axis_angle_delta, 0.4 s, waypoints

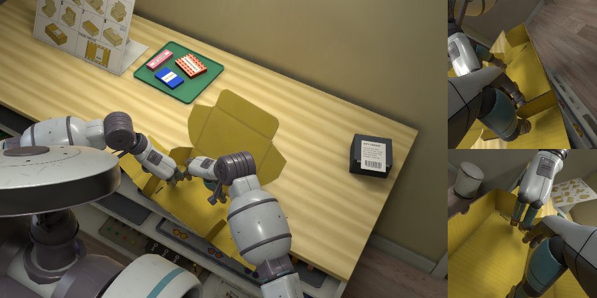R 613 38 867, 18 -2 -98, 19 98 2, 110, tips 21 -7 153, 30 124 154, 5 123 154. L 582 168 861, 34 9 -94, -7 100 7, 21, tips 21 -35 153, 30 -78 154, 6 -76 154. Base. Camera -182 -436 2206, 55 29 -78, 50 -87 3

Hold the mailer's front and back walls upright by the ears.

right position: -0.2 -0.1 -1.2; rotation: 0.82 0.51 0.26 1.0; gripper: 11.6; thumb: 0.0 -0.3 0.0; index: 0.0 0.3 0.0; middle: 0.0 0.3 0.0
left position: -1.1 -0.1 2.5; rotation: 0.94 0.35 0.02 0.8; gripper: 5.0; thumb: 0.1 1.3 0.0; index: 0.0 -1.3 0.0; middle: 0.0 -1.8 0.1
base: 0.0 0.0 0.0
